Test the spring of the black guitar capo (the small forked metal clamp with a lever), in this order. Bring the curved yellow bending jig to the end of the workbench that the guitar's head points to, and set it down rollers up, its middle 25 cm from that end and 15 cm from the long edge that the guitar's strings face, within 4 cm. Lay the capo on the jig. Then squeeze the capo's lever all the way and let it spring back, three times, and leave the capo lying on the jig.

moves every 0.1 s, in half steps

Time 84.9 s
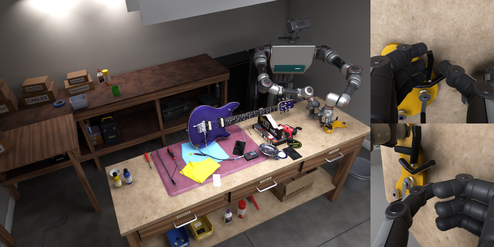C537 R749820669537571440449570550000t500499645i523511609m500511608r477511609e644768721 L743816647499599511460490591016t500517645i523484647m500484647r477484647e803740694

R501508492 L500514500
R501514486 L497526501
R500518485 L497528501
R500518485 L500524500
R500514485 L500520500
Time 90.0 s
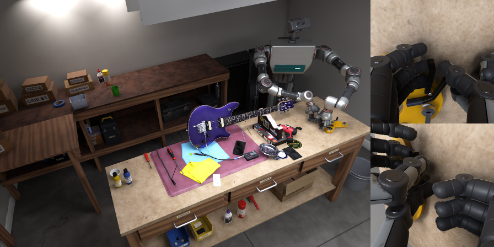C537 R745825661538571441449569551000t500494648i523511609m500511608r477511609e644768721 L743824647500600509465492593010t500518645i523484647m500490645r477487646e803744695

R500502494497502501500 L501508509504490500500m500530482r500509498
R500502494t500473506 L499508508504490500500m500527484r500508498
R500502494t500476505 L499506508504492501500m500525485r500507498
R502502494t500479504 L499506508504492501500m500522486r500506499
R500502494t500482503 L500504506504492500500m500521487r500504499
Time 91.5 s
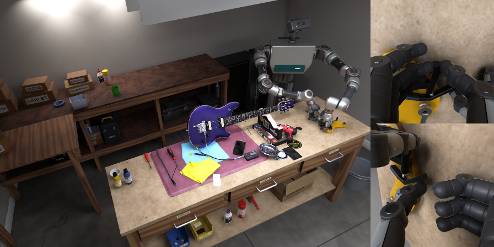C537 R748825665537571440449569551009t500485650i523511609m500511608r477511608e645770722 L743823646499599511456490589007t500519646i523484647m500494643r477486646e802744694

Rt500509497 Lm500498501
Rt500514495 L500500500m500497502r500495502
Rr500500501 Lm500496502
Lt500497499m500496501r500495501
Lt500498499m500496501
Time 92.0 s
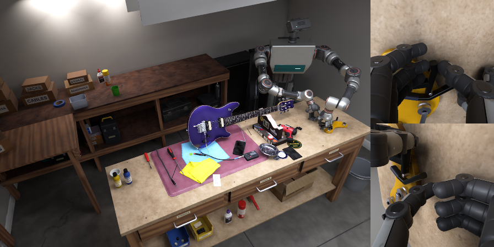C537 R748825665537571440449569551000t500499646i523511609m500511608r477512609e645770722 L743823646499599511455490589010t500516645i523484647m500488645r477483647e802744694

Lm500496501r500496501
Lt500501500m500496501
Lt500502500
R501502498 Lr500498501
R501500492r500499499 L499502502500496500500r500499501e499494497
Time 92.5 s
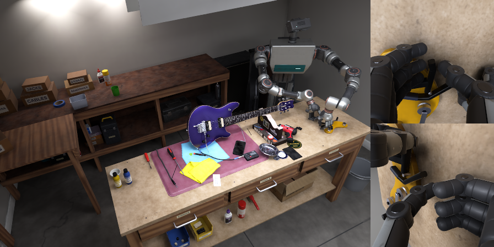C537 R748826665537571440449569551000t500500645i523511609m500511608r477512609e645770722 L743823646499599511455490589015t500517645i523484647m500484646r477482647e802744694

R501498486 L498502506500494500500
R502498484 L497504507
R503498486 L497506507r500501500
R503498488 L499506508502504501500r500502500
R503496488 L498508510502508501500
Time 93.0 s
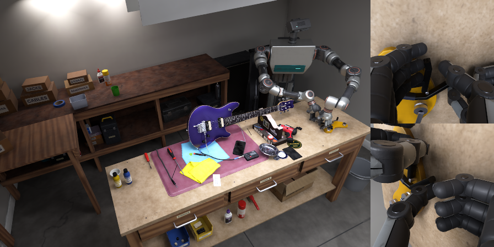C537 R749825662537571440449570550000t500502644i523511609m500511608r477511608e646769721 L743823647499599511455490589018t500517645i523484647m500481647r477481647e803743694

R499496487 L498508510502508501500r500503500
R496496483t500497502 L500510511502508501500m500504499
R493496480t500495503 L500510511502506501500m500506499r500504499
R490498477t500493504 L499512513502506501500m500509498r500505499
R488498476 L501514513502506501500m500511498r500506499
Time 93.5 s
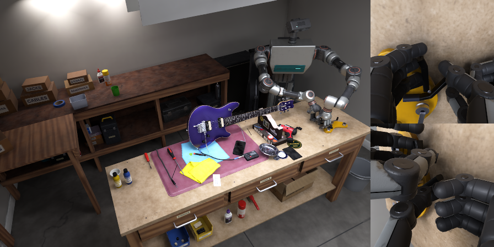C537 R748824660537571440449569551000t500508641i523511609m500511608r477511608e647768721 L742823648499600510461491592025t500517645i523484647m500475648r477480647e803743694

R489498474t500491505 L501514513m500514497r500508499
R489498472t500486507 L500514515504504500500m500516496r500508498
R489500472t500484508 L500516515m500519495r500510498
R489500474 L503516514504502500500m500521494
R489500472t500481509i500500499 L502518516m500523494r500511498
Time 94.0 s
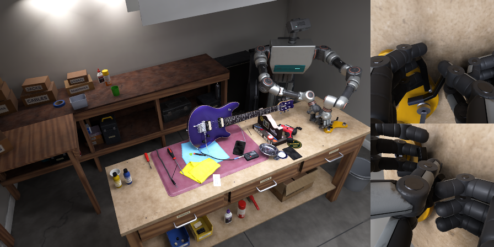C537 R747823658537571440449569551000t500511639i523512609m500511608r477511608e646767720 L742823649500600509464492593025t500516644i523484647m500474649r477480648e804743694

R489500472t500479510 Lt500501501m500525493r500512497
R491502475t500478511 Lt500502501m500527492r500513497
R492502477t500476511 Lt500503501m500528491r500513496
Rt500475512i500498499 Lm500530490r500514496
Rt500473512 Lm500531489r500514496
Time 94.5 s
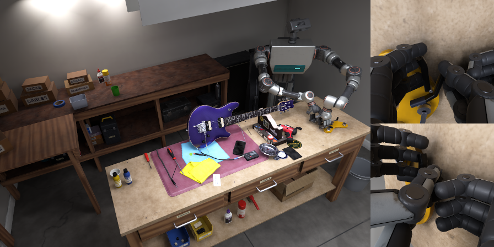C537 R746823657537571440449569551000t500510638i523512608m500511608r477511608e646767720 L742823648500600509464492593024t500517645i523484647m500476648r477481647e804743695

Rt500472513 Lt500502501m500532488r500514496
Rt500473513 Lt500502501m500533487r500515496
Rt500472513 Lm500533487
Rt500470513 Lm500533486r500515496
R495502481t500469513i500498500 Lm500533485
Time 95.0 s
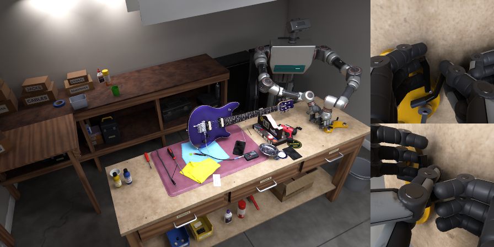C537 R746823657537571440449569551000t500509639i523511608m500511608r477511608e646767720 L743823648500600509464492593022t500518645i523484647m500479648r477483647e804743695

Rt500467514 L499516519506504502500t500501500m500534485r500515496
R495504481t500466514i500499500 L499516519506506502500m500534485
Rt500464514i500501500 Lt500500499m500535484
Rt500462513 Lt500499499m500536483
Rt500461513
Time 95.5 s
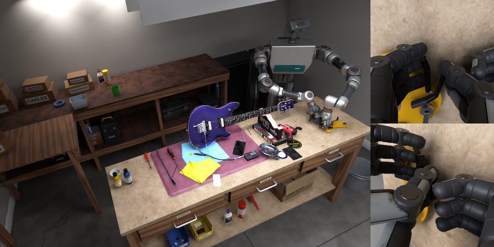C537 R746824658537571441449569551000t500506642i523511608m500511608r477511608e645767720 L743823648500600508467492594022t500519645i523484647m500480648r477484647e804743695

Rt500461513 Lt500499500m500537482
R497502475t500460512 L498516516
R498502478 L501516513m500538481r500515496
R498504482t500462511 L502516512506498500500
R499506487 L502514512506496500500m500537481r500513496
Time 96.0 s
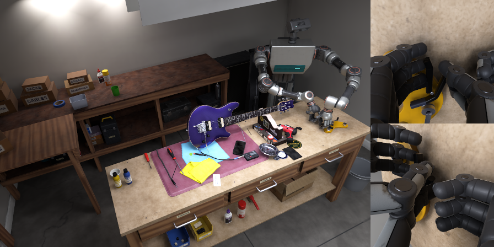C537 R746824659537571441449569551000t500502645i523511608m500511608r477511608e645767721 L744824647500600509467492594015t500518645i523484647m500485646r477487646e804743695

R498506488t500462510 L499512513506492500500m500534481
R499506491t500465509 L499510513504492501500r500510497
R500504494 L498508510504492501500m500530482r500509497
R502504494 L499508508504492501500m500527484r500508498
R500504494t500474505 L500506506504492500500m500525485r500507498
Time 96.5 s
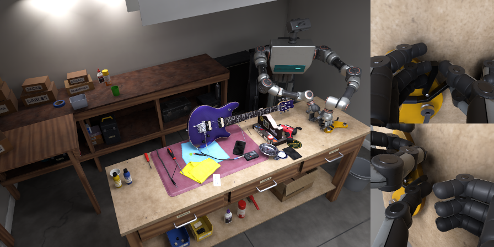C537 R748825663538571441448569550004t500489650i523511608m500511608r477511608e645769721 L744824646499600509462491592007t500518645i523484647m500493644r477488645e803743695

R498502493t500478504 L500504506504492500500m500522487r500506499
R498502495 L500504506502492501500m500520488r500505499
R498502495 L502502507502492501500m500518489r500504500
R496502494t500490502 L504502506503492499500m500516491r500502500
R492502493t500488502 L504502501503494499500m500514492r500501501
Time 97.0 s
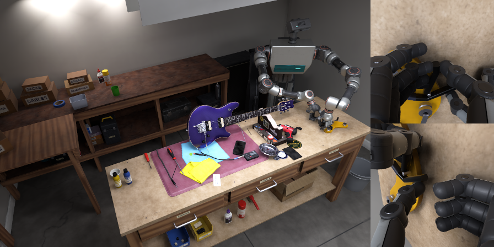C537 R749825665538571440448570550012t500481652i523511608m500511608r477511608e646769721 L743823645498599510457490590006t500518645i523484647m500495643r477490645e802744694

R491502494t500497501 L504502500503494499500m500512494r500499501
R494502500t500501500r500501500 L504500500m500510495r500498501
R496502500t500504499 L502500501500496500500m500508496r500496501
R499502502t500506499r500501501 L501500503500498500500t500498499m500506497r500495501
R502502501t500507498 L501500503500502500500m500504498r500493502
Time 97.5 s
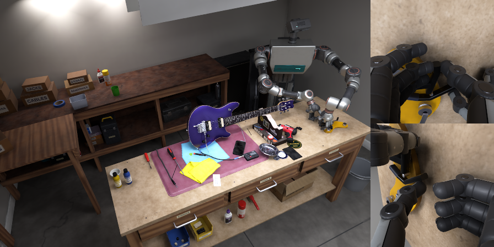C537 R748826665537571440449570550010t500484651i523511608m500511608r477511608e645770722 L744823645498599511454490588007t500519645i523484647m500495642r477489645e802744694

R502502501t500508498 L501500503t500497499m500502499r500493502
R502500501t500508497 L499500502500502500500m500499500r500493502
Rt500510496 Lt500496499m500498501
Rt500510496 L500500500m500497502r500495502
Rt500508497 Lm500496502r500495501
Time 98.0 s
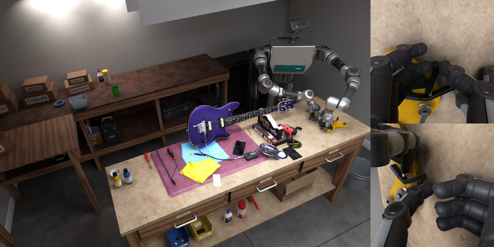C537 R749825665537571440449569551000t500496647i523511608m500511608r477511609e646770722 L743823646499599511456490589009t500517645i523484647m500491644r477484647e802744694

Rt500506498 Lm500495502
Lm500495502
R500500494t500502499 L500502500500498500500t500499500m500496501
R501498486 L499502504500494500500t500501500m500497501r500498501
R503498482 L498502506500494500500
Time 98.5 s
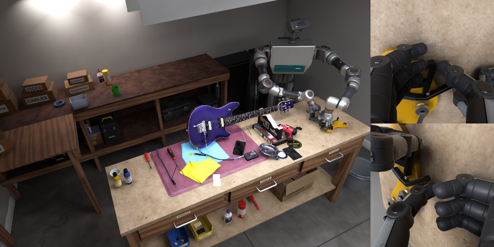C537 R749825663537571440449570551000t500500645i523511608m500511608r477511609e646769721 L743823646499599511453490588013t500516644i523484647m500485646r477481647e803743694

R504498484 L497504507r500500501
R504496489 L498506510502504501500m500499500r500501500
R502494490 L498506510502508501500t500501500r500502500
R499496487t500498501 L498508510500508500500r500503500
R496496483 L500510511500508500500m500503499r500504500
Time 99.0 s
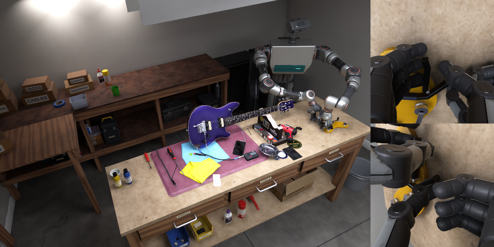C537 R750824661537571440449570551000t500504643i523511608m500511608r477511609e648768721 L743823647499600510457491590021t500517645i523484647m500479648r477480647e803743694

R493496480t500495503 L499510513502508501500m500505499
R490498477t500493504 L499512513504506501500m500508498r500505499
R489498474 L501514513504504501500m500510498r500507499
R489498474t500491505 L501514513504504500500m500513497r500508498
R489498472 L502516516504504500500m500515496r500509498
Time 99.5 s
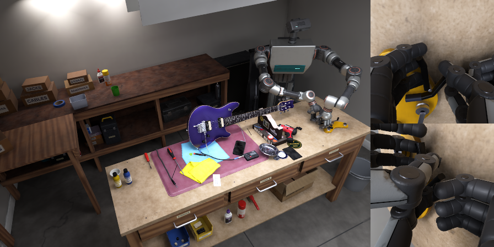C537 R749823659537571440449569551000t500510640i523511608m500511608r477511609e647767720 L743823648499600509462491592025t500518645i523484647m500475648r477479648e804743695

R488498471t500488507 L502516516m500517496r500510498
R489500472t500485509 L502518516504502500500m500520495r500511498
R489500472t500482510 L502518516m500522495r500512498
R488502471t500480510 Lt500501501m500524494r500513497
R488502471t500478511 Lt500502501m500526493
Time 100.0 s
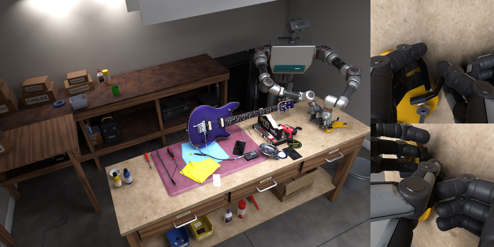C537 R748823657537571440449570551000t500512638i523513608m500511608r477511609e647767720 L743823648500600509464492593024t500515644i523484647m500474649r477480648e804743695

R489502474t500476512i500498500 L504520517m500527492r500514496
R489502474t500475512 Lt500504502m500529491r500515496
Rt500473513i500497500 Lm500530490r500515495
Rt500471513 Lt500504501m500531489r500515495
Rt500469514i500498499 Lm500532488r500515495
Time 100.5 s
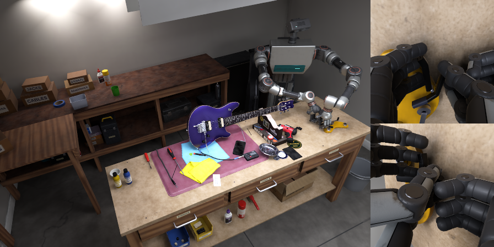C537 R747823657537571440449569551000t500511638i523511609m500511608r477511609e646766720 L743823648500600509464492593022t500517645i523484647m500477648r477482647e804743695

Rt500467514i500498499 Lt500504501m500532487r500515495
Rt500466514 Lm500533487
Rt500465513 Lm500533486r500515495
R496502477t500465513 L501518520506504500500m500533486
R494502476t500463513i500498498 L501518520506508500500m500534485r500515495
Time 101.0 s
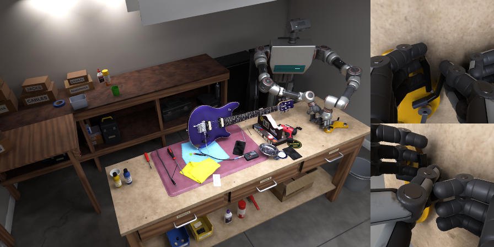C537 R747824657537571441449569551000t500508640i523510608m500511608r477511609e646766720 L744823648500600509467492594022t500519645i523484647m500479648r477483646e804743695

Rt500462514 Lt500502500m500535484
Rt500461513 L499518519504502500500r500515495
Rt500461513 Lt500501500m500536484
Rt500461513i500501500 Lm500536483r500515496
Rt500460513 Lt500499500m500537482
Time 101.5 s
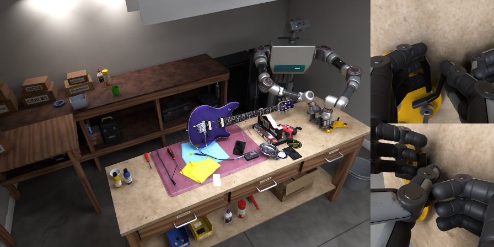C537 R747824658537571441449569551000t500506641i523510607m500511608r477511609e646766720 L744823648501600508469492595022t500519645i523484647m500479648r477483646e804743695

R493502474t500459513i500501501 L499516519506498500500m500538482
R494506478 L502516516506494500500m500538481r500516496
R495508481 L503516514506492502500m500539481
R495506485 L501514513506492502500t500499500m500538481
R498506488t500462510 L499514513506492500500m500536481r500514496
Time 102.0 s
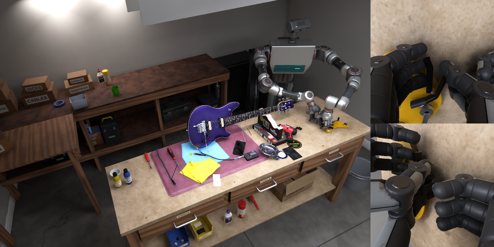C537 R747824659537571441449569551000t500500646i523511608m500511608r477511609e645767721 L744823647500600508465492593015t500518645i523484647m500486647r477486646e804743695

R499506491 L499512513506492500500m500534481r500513496
R498504493t500467508 L500510511506492500500
R498504493 L499508508504492501500m500528483r500511497
R498502493t500474506 L499508508504492501500m500525485r500509497
R500502494t500477505 L499506508504492500500m500522486
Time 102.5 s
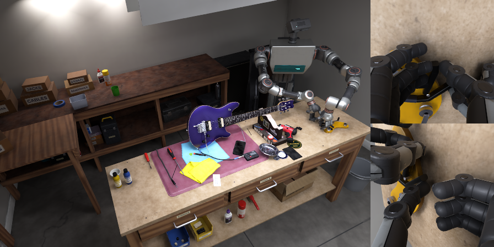C537 R748825663538571441448569550006t500488651i523511608m500511608r477511609e645769721 L744824646499600509460491591007t500518645i523484647m500494643r477489645e804744695

R498502493t500481503 L501504509504492500500m500520488r500507498
R496502494t500483503 L502502507m500518489r500505499
R492502493t500486502 L505502504503494499500t500499499m500515491r500504499
R492502493t500493501 L506504502503492499500m500513492r500502499
R491502494t500491501 L504502501t500498499m500511494r500501500
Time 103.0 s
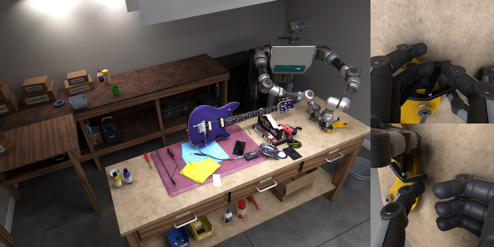C537 R749826665538571440448570550012t500481652i523511608m500511608r477511609e646769721 L744823645498599511455490589006t500519645i523484647m500496642r477491645e803744694

R493502497t500499500r500500499 L504502501502494501500m500509495r500499501
R496502500t500502500 L502500501500496500500t500497499m500507496r500497501
R499502502t500505499 Lm500504498r500496501
Rt500506499 L500500504501502498500t500496499m500502499r500494502
R502502501t500508498 Lm500501500r500493502
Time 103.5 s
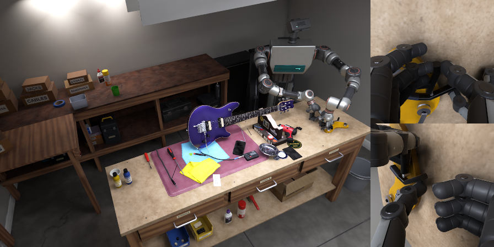C537 R749826665537571440449569550009t500484651i523511608m500511608r477511608e646770721 L744823645499599511454490588007t500519645i523484647m500494643r477489645e803744694

Rt500508498 L499500502500502500500t500496499m500499501r500493502
R502500501t500509497r500500501 Lt500496499m500498501r500493502
Rt500511495 Lm500496501
Rt500510496 Lm500496501r500495501
Rt500507497 Lm500496502
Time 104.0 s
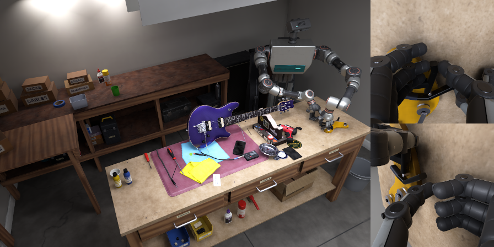C537 R749825665537571440449569551000t500497646i523511608m500511608r477511609e646770721 L744823645499599511455490589010t500516645i523484647m500489645r477484647e803744694

Lm500496502
Lt500499500m500496502
Lt500502501m500497501
hold
Lr500499500
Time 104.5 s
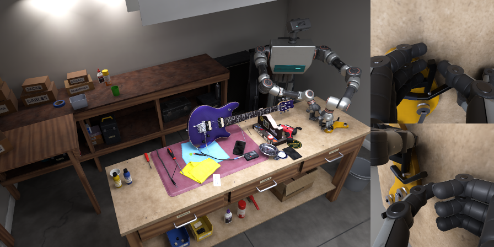C537 R749825665537571440449570551000t500499646i523511608m500511608r477511609e646770722 L744823645499599511455490589014t500517645i523484647m500485647r477482647e803744694

hold
Rr500499499 Lt500501500r500501500
hold
L500502500
Lr500501500
R501494509 L500494500r500501500
R500482522 L501480498r500501500
R494464538r500501500e480494501 L501466498r500501500
R485448554 L501458503
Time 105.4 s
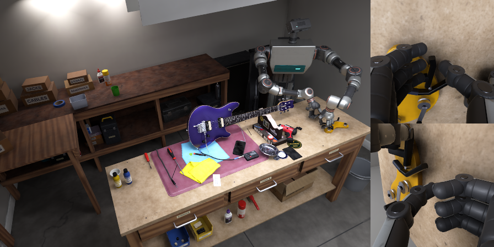C537 R749823668537571440449570551000t500499646i523511608m500511608r477510608e644769721 L744820645499599511455490589015t500518645i523484647m500485647r477483647e803742694

R481438565 L499446513
R479434569 L498434523
R479434569 L497428529
R480436567 L497430529
R482446555 L498442523
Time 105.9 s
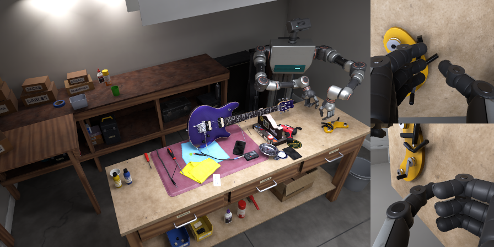C537 R743804688537570439449570550000t500499646i523511608m500511608r477511608e636763720 L744802651499599510455490589015t500518645i523484647m500485647r477484647e809732696

R486462540 L498460516
R493478523 L499478508
R499492508
hold
R500500500 L500500500
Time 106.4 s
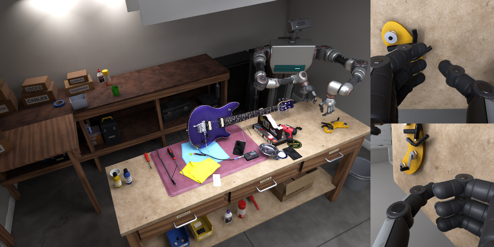C537 R741798694537571440449570551000t500499646i523511608m500511608r477511608e635760720 L743796653499599511455490589015t500518645i523484647m500485647r477484647e811730696

hold
hold
hold
hold
hold
